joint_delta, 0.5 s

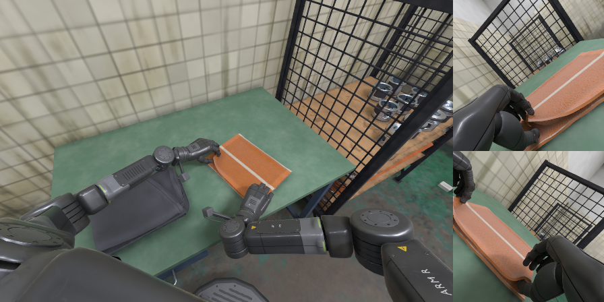R joints 57 1 -116 91 -7 -103 119, 415 49 852, 51 -9 -85, 84 -13 52, 24, tips 15 27 124, 21 66 125, 4 66 125, -12 67 122, -28 69 109. L joints 18 44 -34 81 110 -19 -68, 532 254 851, 43 -30 -85, -70 49 -53, 23, tips 15 -27 125, 21 -65 125, 4 -65 125, -12 -67 122, -28 -68 109. Torso joints 390. Base. Head 20 49. Camera 65 30 1480, 62 22 -75, 34 -94 0

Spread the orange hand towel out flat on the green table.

R483514563536548516449501t500499500i500500500m500500500r500500500l500500500 L625611277558333561808501t500500500i499499501m500498501r500500500l500501501 T501 B500500500 E499499
